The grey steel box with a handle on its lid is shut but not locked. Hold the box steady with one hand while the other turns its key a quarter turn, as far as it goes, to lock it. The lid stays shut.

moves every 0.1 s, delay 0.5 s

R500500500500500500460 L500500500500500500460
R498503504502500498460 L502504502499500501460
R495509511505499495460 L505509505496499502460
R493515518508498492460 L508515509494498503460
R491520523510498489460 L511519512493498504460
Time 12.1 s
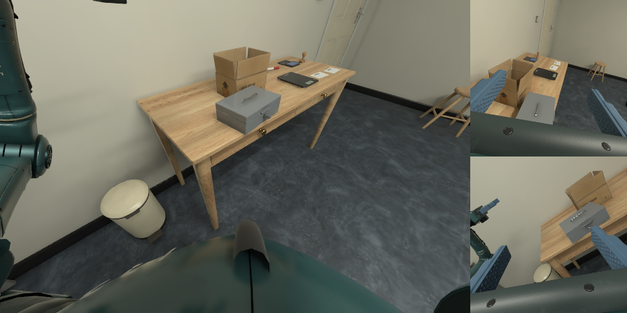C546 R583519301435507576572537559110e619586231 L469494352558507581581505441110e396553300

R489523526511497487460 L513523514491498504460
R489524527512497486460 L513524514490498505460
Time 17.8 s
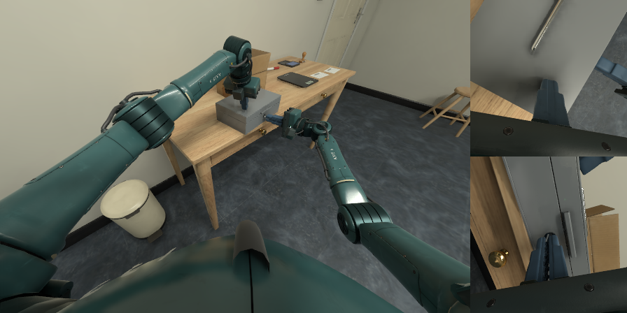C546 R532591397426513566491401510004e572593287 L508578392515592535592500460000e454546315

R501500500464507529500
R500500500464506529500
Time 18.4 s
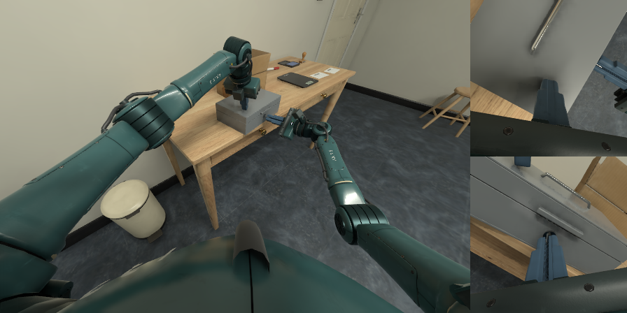C546 R532591397427512567546437562003e570594286 L508579392515592535592500460000e454546315

R500501499492501506500
hold
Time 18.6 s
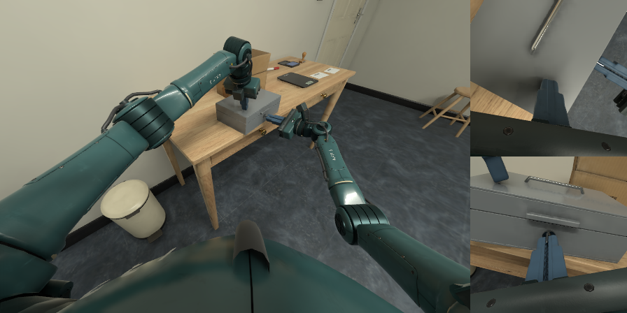C546 R532591397427513567560467573002e570594286 L508579392515592535592500460000e454546315

hold
R500501499498500501540 L499502500500500500540
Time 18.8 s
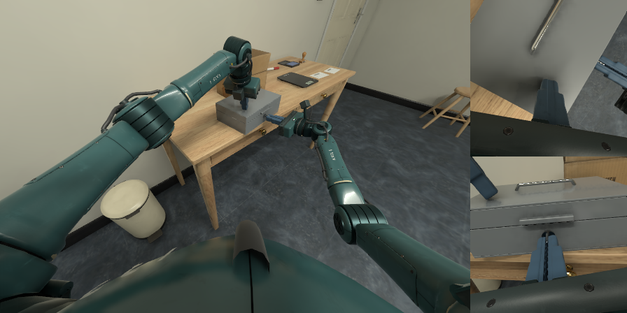C546 R533591397426513566566491575002e570594286 L508578392515592535592500460000e454546315

R500501499499500500540 L499500500500500500540
R502500498499500500540 L499496500499499500540
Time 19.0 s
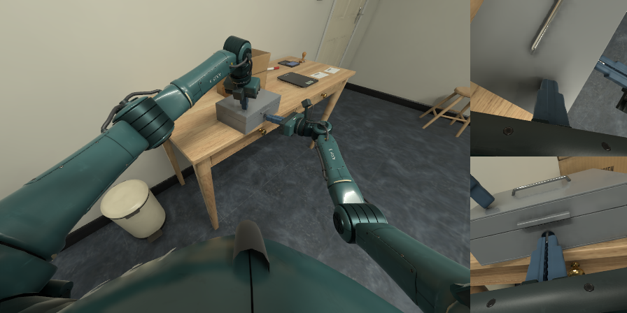C546 R533591397426513566567501574002e569594287 L508578392515592535592500460000e454546315

R505499497498500501540 L501490498499500500540
R510498491499500501540 L499482496500500500540
R515496485500500501540 L496477494500500500540
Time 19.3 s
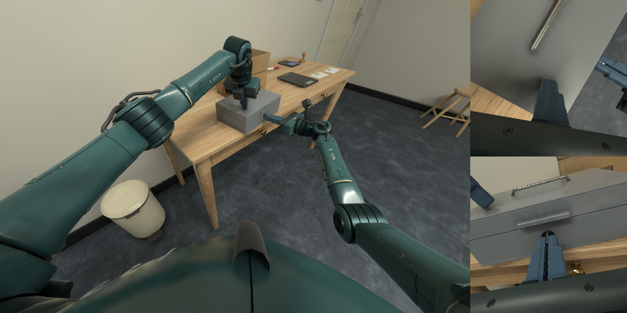C546 R533591397426513566567501574002e569594287 L508578392515592535592500460000e454546315

R521493481500500500540 L495475491500500500540
R526490478500500500540 L496474488500500500540e490496500
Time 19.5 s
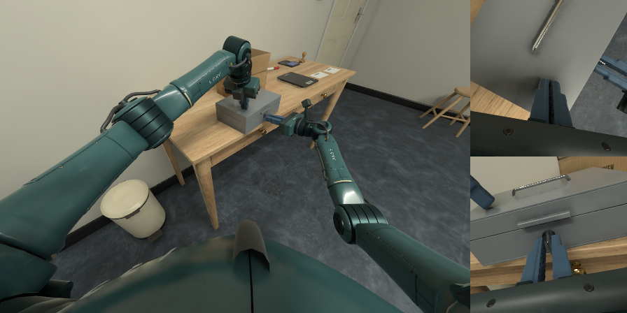C546 R532591397426514566567502574015e569594286 L507578392515592535592500460007e453546315

R527489476500500500540 L495473487500500500540e491495501
R525489478500500500540 L495475488500500500540e493493501
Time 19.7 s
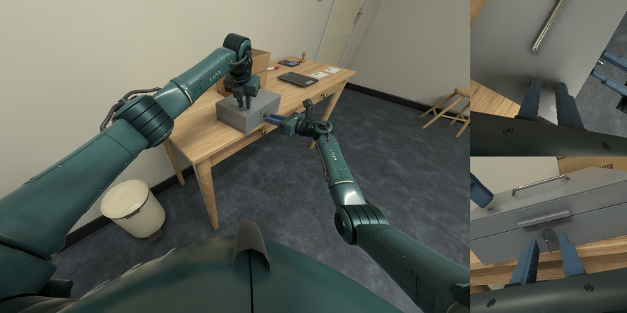C546 R533591396426514566567503574033e570594286 L508576391515593535592500460025e454545315

R520491483500500500532 L495480491500500500540
R513494488 L497487494
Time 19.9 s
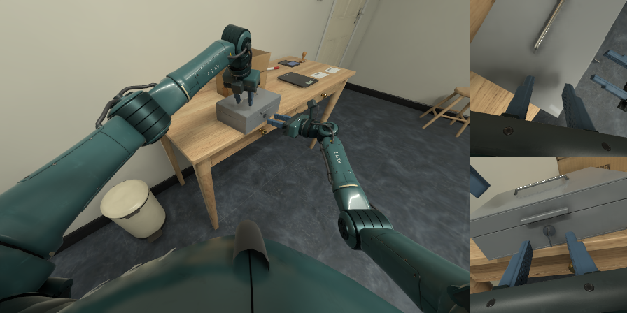C546 R537590393426514566567503574051e573596283 L507571390515593535592500460043e453543315

R507497494 L499494497
L500498499
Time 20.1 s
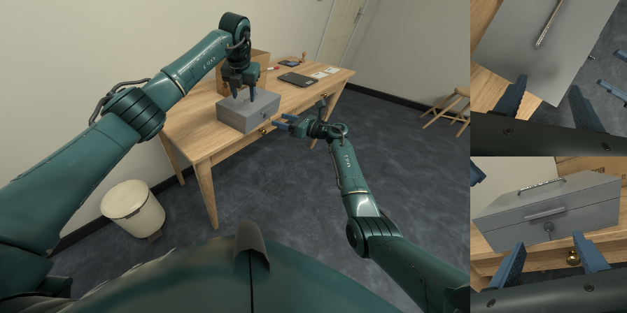C546 R542588388426514566567503574069e577598279 L506566387515592535592500460061e450542316

hold
hold
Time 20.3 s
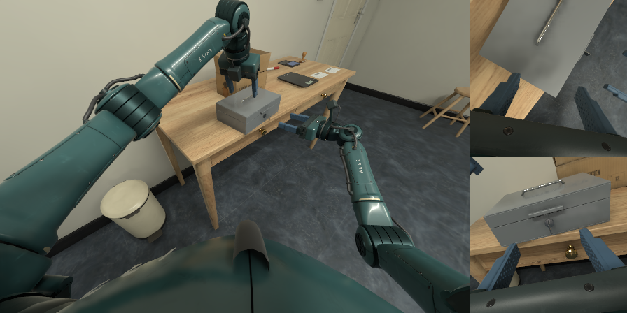C546 R548585383426514566567503574087e581600275 L505560385515592535592500460079e448540316

hold
hold
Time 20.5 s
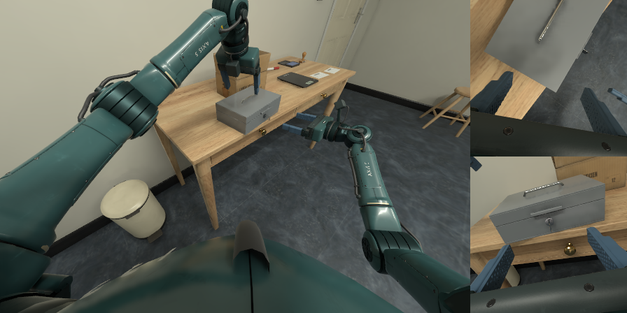C546 R551584380426514566567503574105e584600273 L504557383515592535592500460097e447539316

hold
hold
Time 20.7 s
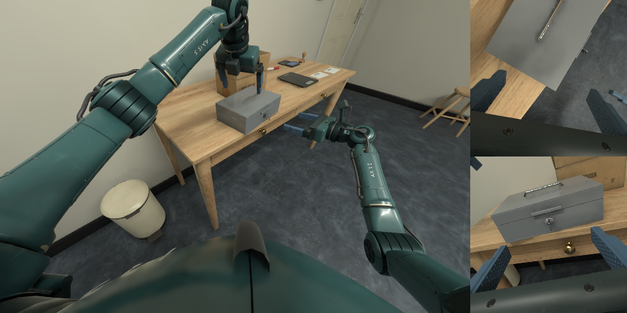C546 R552584380426514566567503574110e584600272 L504556383515592535592500460110e447539316

hold
hold
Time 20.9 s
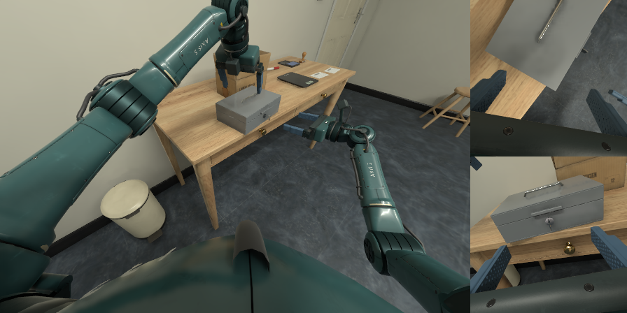C546 R552584380426514566567503574110e584600273 L504556383515592535592500460110e447539316

hold
hold
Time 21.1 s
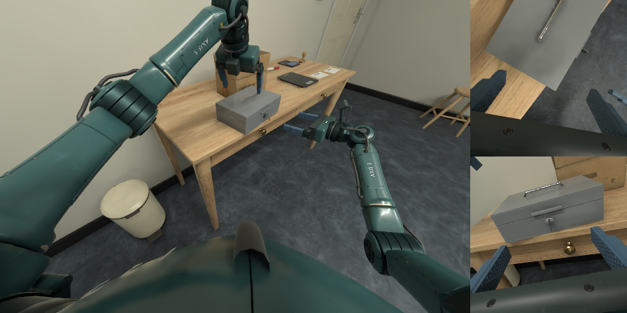C546 R552584380426514566567503574110e584600273 L504556383515592535592500460110e447539316

hold
hold
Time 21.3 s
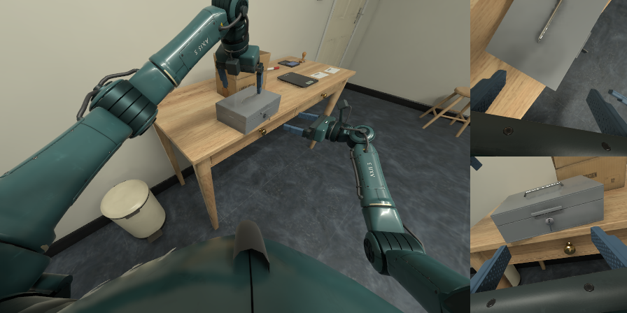C546 R552584380426514566567503574110e584600273 L504556383515592535592500460110e448539316

hold
hold
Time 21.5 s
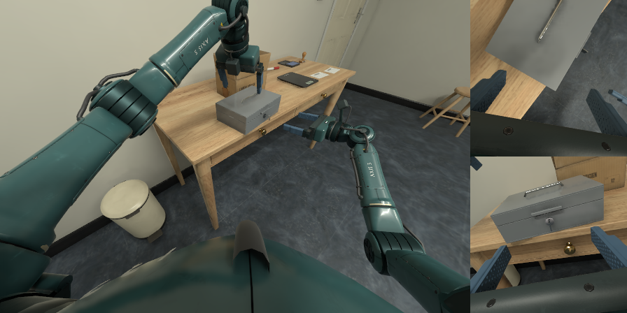C546 R552584380426514566567503574110e584600273 L504556383515592535592500460110e448539316

done
